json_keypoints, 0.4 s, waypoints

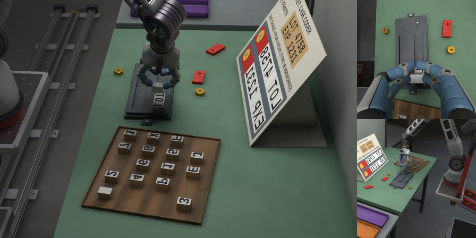R 738 75 94, -11 42 -90, 99 -1 -13, 0, tips 18 -9 143, 18 7 142, -18 20 147, -18 -21 146. Camera 857 -1201 927, -4 80 -60, 100 5 -1
{"arm": {"points": [750.8, 25.1, 202.0, 727.9, 75.2, 95.0, 747.8, 74.9, 92.4], "thumb": [18.4, -8.8, 143.0], "index": [18.4, 6.9, 142.3], "middle": [-18.4, 20.4, 146.6], "ring": [-18.4, -20.6, 146.3]}}

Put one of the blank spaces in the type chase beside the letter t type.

{"arm": {"points": [756.8, 65.3, 168.6, 731.7, 115.8, 62.2, 751.5, 115.8, 59.4], "thumb": [18.4, -9.1, 143.3], "index": [18.4, 6.1, 141.8], "middle": [-18.4, 5.5, 141.5], "ring": [-18.4, -7.2, 141.9]}}
